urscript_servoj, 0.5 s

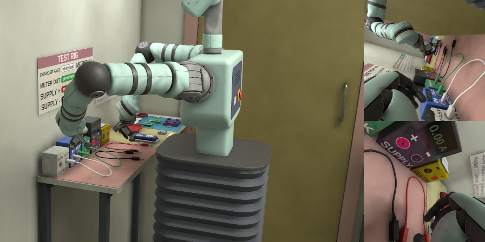R joints 91 36 -115 113 107 -115 173, 364 -202 58, -29 -31 -91, 73 -69 0, 14, tips 14 21 91, 14 58 92, 5 36 62. L joints 80 75 -106 115 8 15 29, 430 157 133, 42 -30 -86, 8 95 -30, 8, tips 15 -25 91, 15 -54 92, 6 -36 62. Torso joints 335. Base. Camera -278 1605 651, 22 -94 -25, -97 -24 6
servoj([1.5857, 0.6350, -2.0072, 1.9662, 1.8690, -1.9990, 3.0231]) # right
rq_move(212) # right
set_thumb([0.014, 0.021, 0.091]) # right
set_index([0.014, 0.058, 0.092]) # right
set_middle([0.005, 0.036, 0.062]) # right
servoj([1.3879, 1.3156, -1.8425, 1.9996, 0.1445, 0.2553, 0.5097]) # left
rq_move(230) # left
set_thumb([0.015, -0.025, 0.091]) # left
set_index([0.015, -0.054, 0.092]) # left
set_middle([0.006, -0.036, 0.062]) # left
set_torso([0.335])
set_base([0.000, 0.000, 0.0000])

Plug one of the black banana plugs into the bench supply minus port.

servoj([1.6223, 0.6215, -2.0416, 1.9577, 1.8866, -1.9402, 3.0192]) # right
set_index([0.014, 0.058, 0.091]) # right
set_middle([0.005, 0.036, 0.063]) # right
servoj([1.3903, 1.3174, -1.8436, 2.0012, 0.1442, 0.2559, 0.5107]) # left
set_thumb([0.016, -0.024, 0.091]) # left
set_index([0.014, -0.054, 0.092]) # left
set_middle([0.006, -0.037, 0.062]) # left
set_base([0.000, 0.000, 0.0001])
